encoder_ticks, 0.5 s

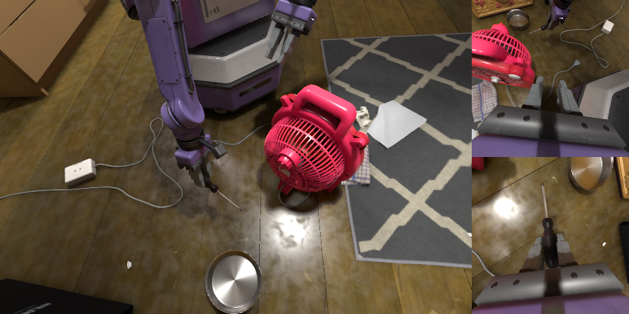R joints 138 -6 -12 115 36 -10 109, 499 -330 153, 28 -14 -95, 57 -77 28, 28. L joints 113 51 75 137 80 47 2, 371 -4 317, 19 -64 -74, -96 -29 0, 30. Torso joints 25. Camera 807 -334 720, -48 18 -86, 50 86 -10
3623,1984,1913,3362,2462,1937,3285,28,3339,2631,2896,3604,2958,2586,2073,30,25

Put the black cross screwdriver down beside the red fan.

3586,2586,2098,3418,2289,2176,3109,0,3339,2631,2896,3604,2959,2586,2072,30,25
